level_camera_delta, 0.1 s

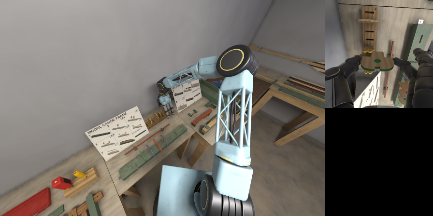R 12 747 665, 0 100 1, 62 1 -78, 81, tips 0 -57 176, 30 96 176, 0 47 178, -30 96 176. Base. Camera 951, 0 74 67, 100 0 0

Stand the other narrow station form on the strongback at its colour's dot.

R515499442499500500485t500523498i500499500m500465492r500499500 B500500500
